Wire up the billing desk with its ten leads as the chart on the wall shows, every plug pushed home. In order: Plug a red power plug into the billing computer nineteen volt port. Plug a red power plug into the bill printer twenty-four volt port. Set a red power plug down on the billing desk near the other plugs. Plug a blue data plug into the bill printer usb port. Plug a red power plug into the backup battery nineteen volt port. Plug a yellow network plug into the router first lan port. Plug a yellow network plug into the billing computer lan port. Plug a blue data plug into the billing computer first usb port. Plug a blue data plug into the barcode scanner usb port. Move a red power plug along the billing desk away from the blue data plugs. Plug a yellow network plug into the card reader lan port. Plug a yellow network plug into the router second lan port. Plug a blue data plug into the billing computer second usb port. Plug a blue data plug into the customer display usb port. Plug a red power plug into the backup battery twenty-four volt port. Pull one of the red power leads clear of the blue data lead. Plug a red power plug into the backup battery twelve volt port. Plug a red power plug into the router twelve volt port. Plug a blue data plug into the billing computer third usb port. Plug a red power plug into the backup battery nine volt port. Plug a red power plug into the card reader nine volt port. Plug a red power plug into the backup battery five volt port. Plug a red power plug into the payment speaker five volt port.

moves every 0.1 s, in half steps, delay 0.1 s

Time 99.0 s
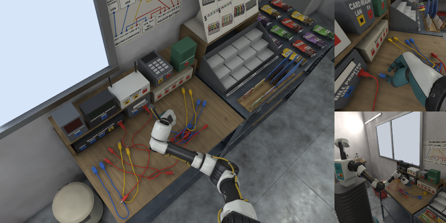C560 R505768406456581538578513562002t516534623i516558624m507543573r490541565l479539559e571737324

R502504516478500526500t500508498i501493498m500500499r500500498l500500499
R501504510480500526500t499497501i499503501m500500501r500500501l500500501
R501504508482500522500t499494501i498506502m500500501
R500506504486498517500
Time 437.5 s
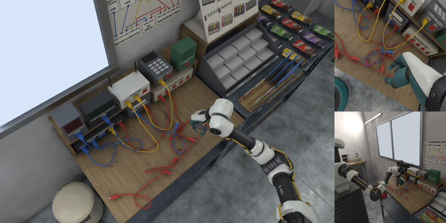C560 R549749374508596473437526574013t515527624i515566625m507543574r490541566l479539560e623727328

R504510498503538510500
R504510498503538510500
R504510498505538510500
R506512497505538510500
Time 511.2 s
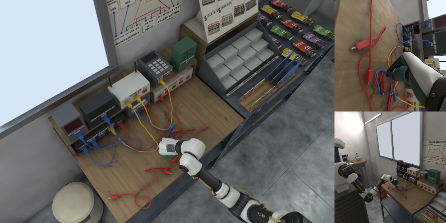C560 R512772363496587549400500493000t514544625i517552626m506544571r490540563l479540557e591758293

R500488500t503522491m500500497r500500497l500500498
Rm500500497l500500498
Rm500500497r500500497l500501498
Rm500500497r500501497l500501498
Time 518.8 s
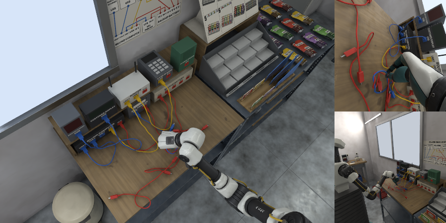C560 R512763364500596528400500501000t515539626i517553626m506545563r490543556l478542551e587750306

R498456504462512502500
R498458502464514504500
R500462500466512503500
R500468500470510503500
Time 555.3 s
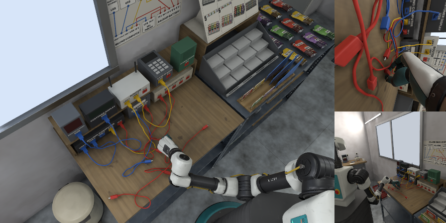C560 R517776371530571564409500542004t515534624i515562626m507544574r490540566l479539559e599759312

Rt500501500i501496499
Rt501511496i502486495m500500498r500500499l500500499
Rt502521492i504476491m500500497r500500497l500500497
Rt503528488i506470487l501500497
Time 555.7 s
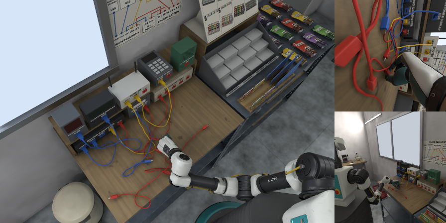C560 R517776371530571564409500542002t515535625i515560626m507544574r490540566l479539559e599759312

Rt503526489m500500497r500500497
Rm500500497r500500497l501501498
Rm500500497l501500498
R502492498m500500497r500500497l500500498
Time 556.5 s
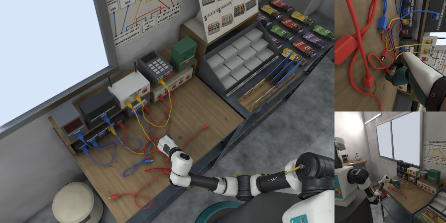C560 R517773371530571564409500542000t515536624i516558626m507544566r490540559l479540553e598758312

R500468498m500500497
R502476498m500501498r499501499l500501499
R502482498t501514496
hold
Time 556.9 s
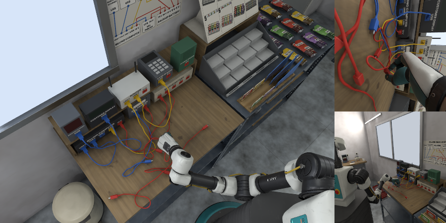C560 R517768371530571564409500542001t515536624i517559626m507544563r490541557l478541551e597758312

Rr500502499
R502496498
hold
hold
hold
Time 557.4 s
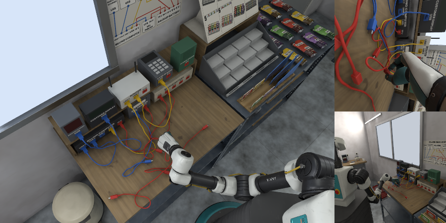C560 R517767371530571564409500542001t515536625i517559627m507545563r490543556l478541551e596758312

R502478498498494502500
R504458498496488502500
R506436499496480504500
R510426503496476504500
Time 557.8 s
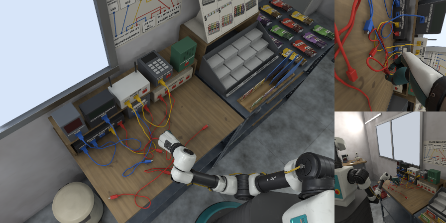C560 R517760371524573564406500535001t515536625i517559627m507545563r490543556l478541551e597758314

R526424518502472498500
R539434532507470491500
R545454544512470483500
R543478546514474477500
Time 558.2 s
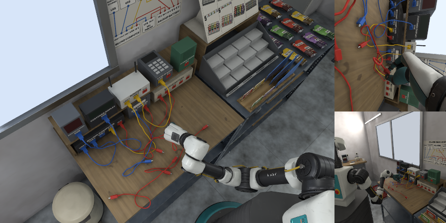C560 R523747378513569571401504515001t515536625i517559627m507545563r490543556l478541551e601758325

R541498548513476471500
R539508550513478469500
R537514549511480469500
R535518549509482469500
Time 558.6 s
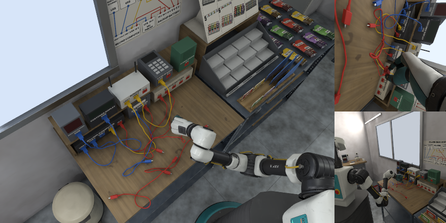C560 R531749389515559579403524500001t515536625i517559627m507545563r490543556l478541551e610756340

R535520551507482467500
R535520551507482467500
R535520551505482467500
R535522553503482466500
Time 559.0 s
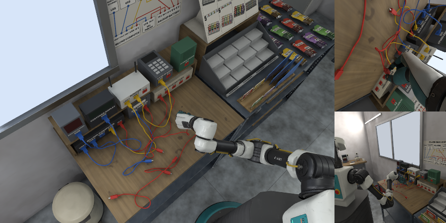C560 R537753398517552584410543491001t515536625i517559627m507545563r490543556l478541551e617752351

R536522555501482466500t502515495i502482494
R534522557499482466500t501513495i501484494
R532522559497482468500
R528522562493480471500t501515495i502482493
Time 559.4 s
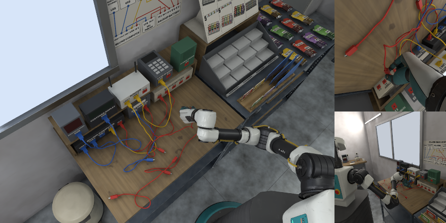C560 R545758412518547586427565480001t515536624i516558626m507545563r490543556l478541551e626740367

R515526569487476475500t502518494i504480493
R499526572482474484500t501515495i503483494
R481524572478474498500t501518494i503480492
R468518565477474512500t502520492i502477490
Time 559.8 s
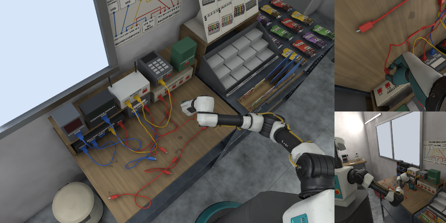C560 R545765427509555583441570461001t515536624i516558627m507545563r490543556l478541551e627730376

R462514560478478522500t502522491i504475489
R463512554481482528500t502525490i505473488
R466510546485488530500t503527488i506471486
R471506537491492529500
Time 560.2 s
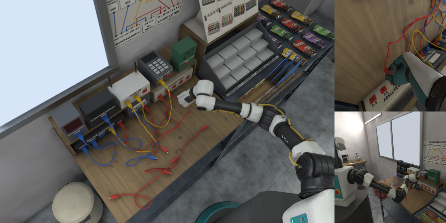C560 R536769438489565575436553444000t515536624i516558626m507545563r490543556l478541551e625724380

R477502530494494525500t503527488
R482500526496496522500
R487498515498498516500t502524490i505474488
R493498509499498510500t501516495i503481493m500500499
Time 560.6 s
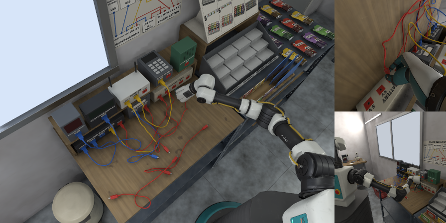C560 R532770444478566572431541441000t515537624i516558626m507545563r490543556l478541551e624723380

R494496503499498506500t501513496i503484494
R498498500
R500496498500500502500
R500496498
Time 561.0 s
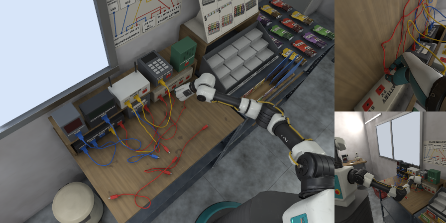C560 R531770445475565571430539440001t515536625i516558626m507545562r490543556l478541551e623723380

hold
hold
hold
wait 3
R496496504500502500500
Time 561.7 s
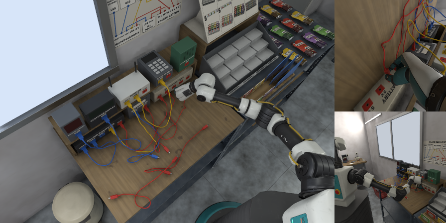C560 R531770445475565572430539440001t515535625i516558626m507545562r490543556l478541551e623723380

R489498513500506500500
R485498516500506500500
R485498514500504500500
R489496511
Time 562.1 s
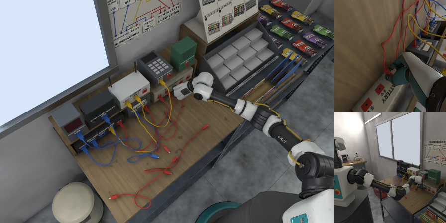C560 R528770448477565572428538442001t515535625i516558626m507545562r490543556l478541551e616725378

R493496507
R494496505
R494496505
hold
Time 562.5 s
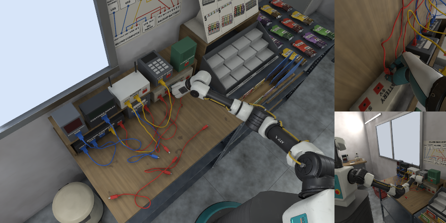C560 R526770450478566572428538443001t515535625i516558626m507545562r490543556l478541551e613725377

Rt500515495i502485495m500500501
Rt500517494i503483494
Rt500520493i503480492
Rt500522491i503477490
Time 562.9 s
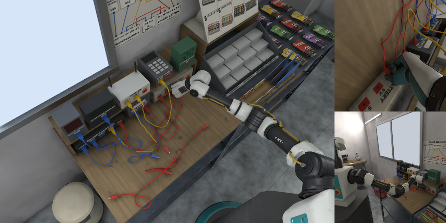C560 R526770450477565572428539443001t515536625i518558627m507545563r490543556l478541551e611725377

R500496498t501525490i503475489
Rt502527488i504472487
Rt503528488i504471486
hold
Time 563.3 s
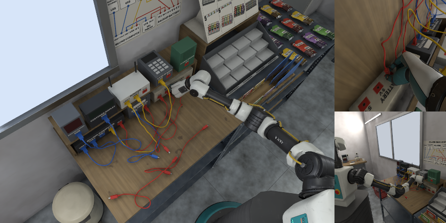C560 R526770450478565572428539443000t514536624i516558626m507545563r490543556l478541551e611725377

hold
R498496502t504534483i507465481
R494496505t504536481i507464479
R493494507i508463479
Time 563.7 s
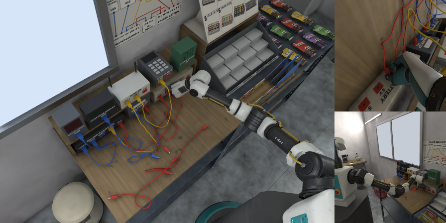C560 R526770450478566572428538443000t515537624i516558626m507545563r490543556l478541551e610725376

R495494509
R493494511
R493494513
R493494515t504535482
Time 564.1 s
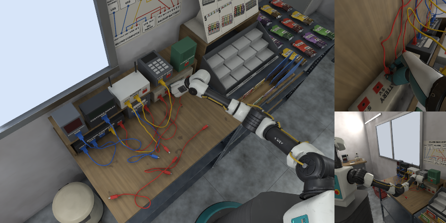C560 R526770451478566572428538442000t515537624i516558626m507545563r490543556l478541551e608725376

hold
hold
hold
R493496509
R492496505
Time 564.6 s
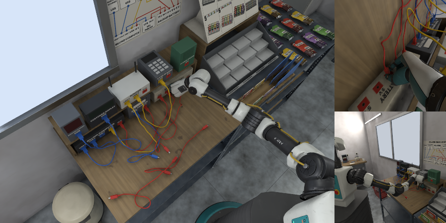C560 R526770451478567571428538442000t516537624i516558626m507545563r490543556l478541551e607725376

R496496502
R498496500
R498496500
hold
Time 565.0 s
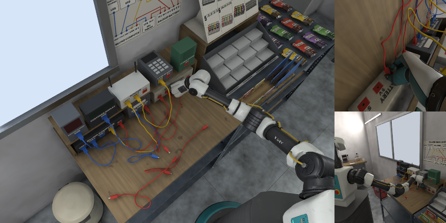C560 R526771451478566572428539442000t515537624i516558626m507545563r490543556l478541551e609725376

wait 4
R500496498500500500500
hold
hold
hold
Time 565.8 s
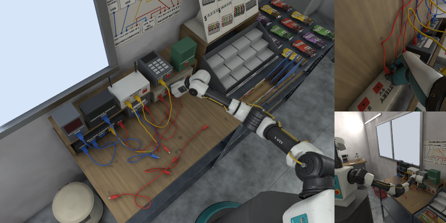C560 R526771451478566572428539442000t515537624i516558626m507545563r490543556l478541551e610725376

R502496496
hold
hold
hold
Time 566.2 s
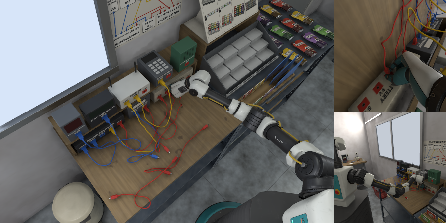C560 R526771450478566572428539443000t515537624i516558626m507545563r490543556l478541551e610725377

Rt503526489i505473487
Rt501508498i501492498
Rt500499500i500501500
Rt500497500i499503500
Rt500495499i499505499
Rt500493500i499506499m500501503r500499502l501498503
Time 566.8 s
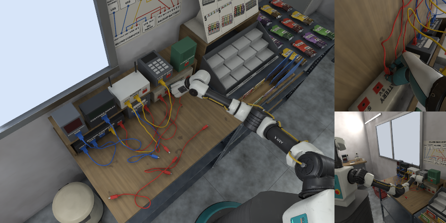C560 R526771450478566572428539442004t515534625i516560627m507545563r490543556l478541551e610725377

Ri499506499m500499506r500498506l501498506
Rt500498500m500497506r500498505l500499504
Rt500501500i500502499m499498506r500498504l500499502
R505496493m499501504r500498503l500500502
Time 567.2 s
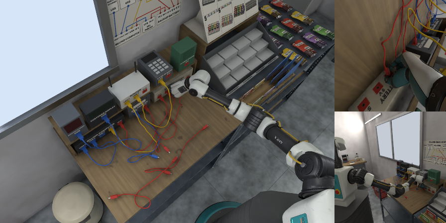C560 R526771450478566572428539442011t515528624i515565625m507543569r490541561l478540556e610725377

R509496489m499501504r500499503
R511496485i500500501m500500502
R513494485502500502500i500498501m500500502r500500502l500500502
R509496487i500497501m500500501r500500502
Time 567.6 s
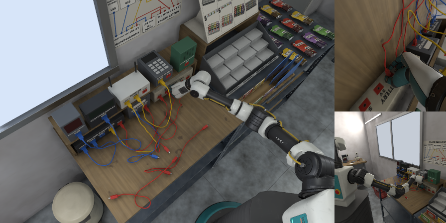C560 R527771449478566572428539442011t515530624i515567625m506544573r490540564l478539558e615725378

R505496493500500500500m500500501
Rr500501501l501500501
hold
Rt500501500i500497500
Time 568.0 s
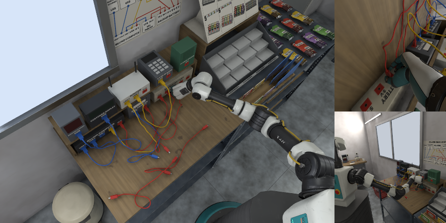C560 R528771448477565572428539443009t515530624i515564626m506544574r490540566l479539559e616725378

Rt500505500i500494500
Ri500493500
Rt500505500i501493500
Rt500504500i500498499
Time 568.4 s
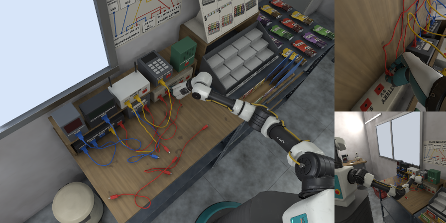C560 R528771448477565572428538442003t515533625i516559626m506544574r490540566l479539560e616725378

Rt501508498i502490497
Rt502521492i504477490m500500497r500500497l500500498
Rt504532484i507466482
Rt504534483i506464480m500500497r500500497l501500497
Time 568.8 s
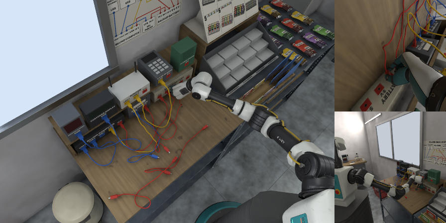C560 R528771448477565572428539443000t515535624i518557626m506544573r490540565l479539559e616725378

Ri505464479m500500497r500500497
Rt506533483m500500497r500500497l501500498
Rt506534483m500500497r500500497l500500498
Rm500500497r500500497l500500498
hold
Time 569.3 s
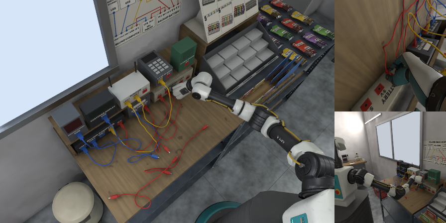C560 R528771448478565572428539443000t514536624i517557626m506544568r490540560l479539555e616725378

Rm500500497r500501497l500501498
R500494502498500496500
R496492504493500495500i507464480m500500497l500501498
R495490507
R495492509t506534483m500501498r499501499l500501499
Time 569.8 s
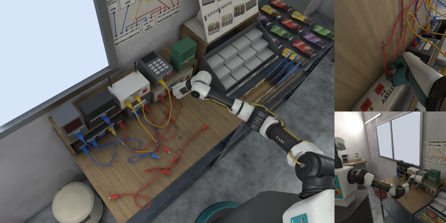C560 R527770448479568570429539441000t515536624i516557626m506544564r491541557l479541552e612725377

R495494513
R495494515
R499494514r500502499l500501499
R501494512
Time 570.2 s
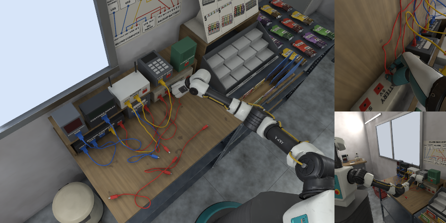C560 R527770449479569570429538441000t516536624i516557626m506545563r490542557l478541552e610724377

R501496510
R499496508
R497496506
R494494505
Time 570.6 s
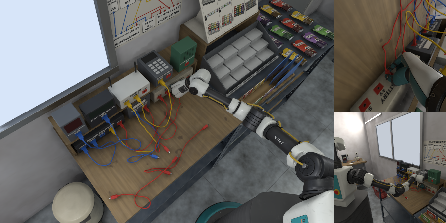C560 R527770449479569570429538441000t516536624i516557626m506545563r490543556l478542551e609724377

R494492505
R497490506
R499492508
R501494508
